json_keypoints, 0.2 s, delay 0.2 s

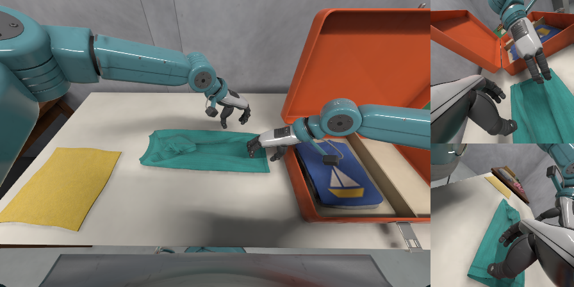R 418 -158 76, 1 5 -100, 24 97 5, 51, tips 15 14 124, 21 80 125, 4 80 126. L 529 -65 119, 0 0 -100, -36 93 -1, 52, tips 15 -14 124, 21 -80 125, 4 -80 126. Base. Head 0 54. Camera 175 0 490, 58 0 -81, 0 -100 0
{"right": {"points": [417.5, -163.5, 196.1, 409.6, -192.6, 74.7, 426.7, -123.4, 77.9], "thumb": [14.8, 13.6, 124.4], "index": [20.9, 79.8, 125.4], "middle": [3.9, 80.1, 125.7]}, "left": {"points": [528.7, -64.7, 238.9, 515.9, -32.0, 118.7, 542.0, -98.6, 119.0], "thumb": [14.9, -13.6, 124.3], "index": [21.3, -80.0, 125.4], "middle": [3.9, -80.2, 125.5]}, "base": [0.0, 0.0, 0.000], "head": [0.001, 0.951]}

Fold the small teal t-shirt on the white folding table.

{"right": {"points": [419.8, -160.0, 180.3, 414.4, -190.3, 59.0, 425.8, -119.8, 61.9], "thumb": [15.0, 13.7, 124.4], "index": [20.8, 80.0, 125.4], "middle": [3.8, 80.3, 125.7]}, "left": {"points": [536.3, -108.5, 216.7, 528.3, -76.5, 95.9, 547.1, -145.4, 97.5], "thumb": [15.1, -13.7, 124.3], "index": [21.3, -79.9, 125.4], "middle": [3.9, -80.3, 125.5]}, "head": [-0.001, 0.950]}
